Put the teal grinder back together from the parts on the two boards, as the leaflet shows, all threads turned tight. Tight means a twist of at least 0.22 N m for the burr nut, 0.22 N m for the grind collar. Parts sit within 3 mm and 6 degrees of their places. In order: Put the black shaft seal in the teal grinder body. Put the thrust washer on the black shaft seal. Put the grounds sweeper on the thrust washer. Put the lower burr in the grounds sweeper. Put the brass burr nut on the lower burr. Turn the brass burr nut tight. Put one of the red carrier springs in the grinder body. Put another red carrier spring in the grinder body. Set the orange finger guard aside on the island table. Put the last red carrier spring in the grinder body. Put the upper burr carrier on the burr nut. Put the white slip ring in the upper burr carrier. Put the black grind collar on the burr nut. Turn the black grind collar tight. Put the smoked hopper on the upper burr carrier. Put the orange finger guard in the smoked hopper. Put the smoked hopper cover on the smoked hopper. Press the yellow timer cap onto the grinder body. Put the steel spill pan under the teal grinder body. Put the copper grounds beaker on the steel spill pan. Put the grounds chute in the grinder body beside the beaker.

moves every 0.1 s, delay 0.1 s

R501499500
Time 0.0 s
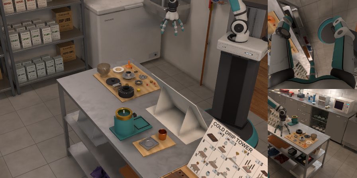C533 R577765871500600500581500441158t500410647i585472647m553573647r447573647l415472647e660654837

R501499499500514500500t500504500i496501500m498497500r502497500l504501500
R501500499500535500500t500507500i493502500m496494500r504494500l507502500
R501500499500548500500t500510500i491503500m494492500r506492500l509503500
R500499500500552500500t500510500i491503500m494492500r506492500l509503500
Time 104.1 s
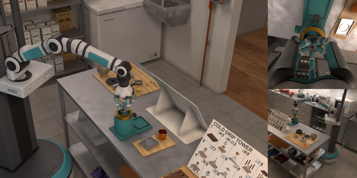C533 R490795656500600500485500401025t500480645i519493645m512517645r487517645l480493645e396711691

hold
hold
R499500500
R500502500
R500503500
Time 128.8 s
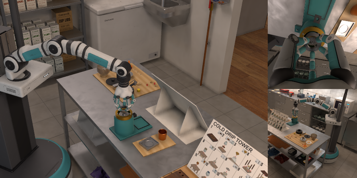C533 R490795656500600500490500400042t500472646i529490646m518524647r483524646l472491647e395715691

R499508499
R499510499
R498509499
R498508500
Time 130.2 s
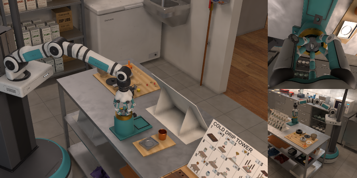C533 R490802655500600500490500400042t500472646i529490646m518524647r483524646l472491647e396717691

Rt500492500i505499500m503505500r496505500l494498500
Rt500496501i504499501r497504501l495498501
Rl498499500
hold
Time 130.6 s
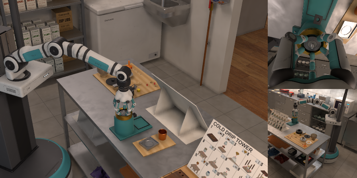C533 R490802655500600500490500400053t500465646i533489646m520528646r480528646l467489647e396717691

R499496500
R499489500
R498483501t500502500i498501500m499498500r501498500l502501500
R498481503500499500500t500505498i494502498m497496498r503496498l505502498
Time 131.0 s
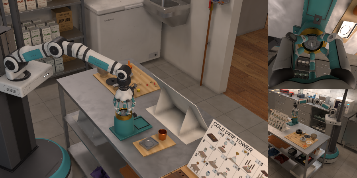C533 R490799656500600500490500400054t500465647i534489647m521529646r479528647l466489647e396717691

R499483513500495500500t500501500i498500500m500499500r501499500l501500500
R500489528500491500500m500499500l501500500
R500495545500484500500m500500501
R500501558500476500500
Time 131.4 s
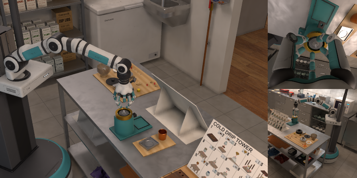C533 R490794664500600500500500400050t500467647i531490647m520527646r481527646l469490646e395712694

R500504563500470500500
R499506562501466500500
R499507558501463500500
R500508555500463500500
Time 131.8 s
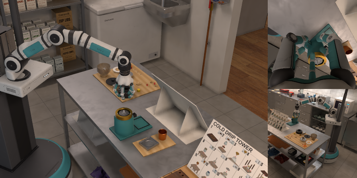C533 R490796692500600500546500411050t500467647i531489647m519526646r481527647l469490646e394705706

R500508552500463500500
R500508550501463500500
R500509549501463500500
R500509548501463500500
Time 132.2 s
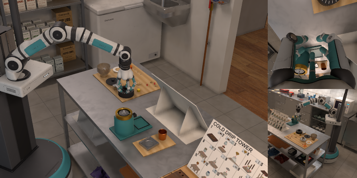C533 R491801715500600500587500450050t500467647i531489647m519526646r481527647l469490646e394704716

R500509548500463500500
R500510549500463500500
R499512550501463500500
R499512551501463500500
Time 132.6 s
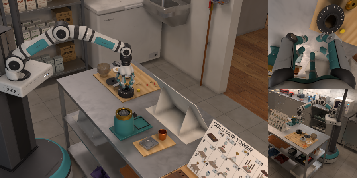C533 R491805736500600499600500505050t500467647i531489647m519526646r481527647l469490646e396707726

R500513553501464500500
R500515557500464499500
R500518558500466499500
R500519556501471500500
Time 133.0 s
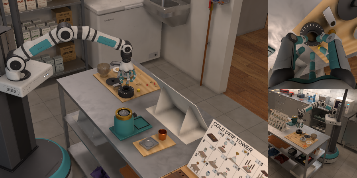C533 R492812761500600499582500557050t500467647i531489647m519526646r481527647l469490646e398713736

R500518548501477500500
R499517537501484499500
R499514525500491499500
R499511514500495500500
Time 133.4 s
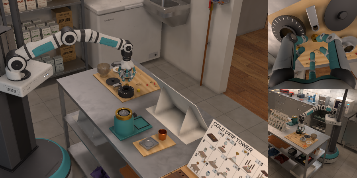C533 R492821780500600500561500579050t500467647i531489647m519526646r481527647l469490646e400725747

R499507506
hold
hold
hold
